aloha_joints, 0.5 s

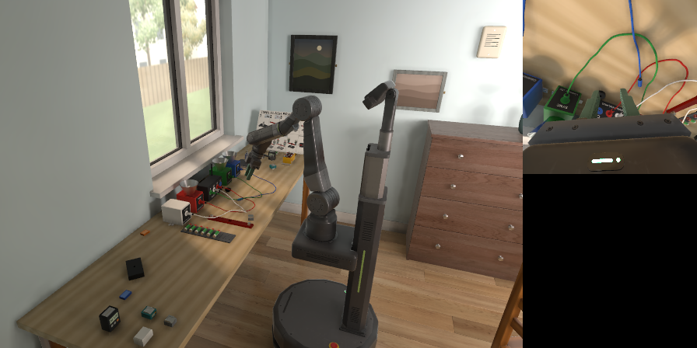R joints 18 22 94 19 49 -63, 507 -155 105, 34 14 -93, -55 83 -8, 38. Torso joints 335. Base. Camera -173 1449 870, 32 -86 -40, -94 -35 1
[0.317, 0.387, 1.632, 0.325, 0.856, -1.101, 0.34, 0.335, 0.000, 0.000, 0.000]

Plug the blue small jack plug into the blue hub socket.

[0.257, 0.385, 1.714, 0.481, 0.866, -1.305, 0.34, 0.335, 0.000, 0.000, 0.000]
